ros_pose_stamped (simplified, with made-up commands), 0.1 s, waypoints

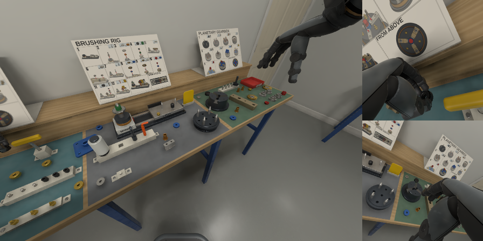R 510 -290 1209, 0 0 -100, 99 17 0, 96, tips 17 -13 122, 29 106 123, 6 107 125, -18 107 121. L 413 697 953, 0 0 -100, -62 -78 0, 16, tips 17 -31 123, 25 -62 124, 6 -63 125, -13 -42 57. Base. Head 0 42. Camera 134 1 1342, 74 0 -67, 0 -100 0
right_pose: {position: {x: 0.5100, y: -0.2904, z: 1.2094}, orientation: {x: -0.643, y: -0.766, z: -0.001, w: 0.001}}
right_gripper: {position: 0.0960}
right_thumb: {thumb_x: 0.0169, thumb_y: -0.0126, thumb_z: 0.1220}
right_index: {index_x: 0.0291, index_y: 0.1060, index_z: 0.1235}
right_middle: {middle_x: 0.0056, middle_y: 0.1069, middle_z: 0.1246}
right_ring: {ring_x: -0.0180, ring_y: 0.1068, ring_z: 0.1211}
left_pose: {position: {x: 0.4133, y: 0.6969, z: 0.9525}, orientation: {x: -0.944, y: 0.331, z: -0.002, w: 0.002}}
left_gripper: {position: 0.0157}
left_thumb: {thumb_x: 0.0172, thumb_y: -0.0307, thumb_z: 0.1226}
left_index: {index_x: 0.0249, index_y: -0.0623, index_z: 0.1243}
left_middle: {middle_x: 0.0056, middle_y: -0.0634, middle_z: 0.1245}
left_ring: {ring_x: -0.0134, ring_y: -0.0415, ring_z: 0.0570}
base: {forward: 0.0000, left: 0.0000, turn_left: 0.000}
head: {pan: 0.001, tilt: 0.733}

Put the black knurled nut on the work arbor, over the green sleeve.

right_pose: {position: {x: 0.5100, y: -0.2907, z: 1.2092}, orientation: {x: -0.647, y: -0.762, z: 0.002, w: 0.003}}
left_pose: {position: {x: 0.4144, y: 0.6949, z: 0.9744}, orientation: {x: -0.944, y: 0.330, z: -0.002, w: 0.001}}
left_gripper: {position: 0.0006}
left_thumb: {thumb_x: 0.0182, thumb_y: -0.0397, thumb_z: 0.1206}
left_index: {index_x: 0.0249, index_y: -0.0583, index_z: 0.1233}
left_middle: {middle_x: 0.0056, middle_y: -0.0557, middle_z: 0.1215}
left_ring: {ring_x: -0.0133, ring_y: -0.0414, ring_z: 0.0577}
head: {pan: 0.018, tilt: 0.733}
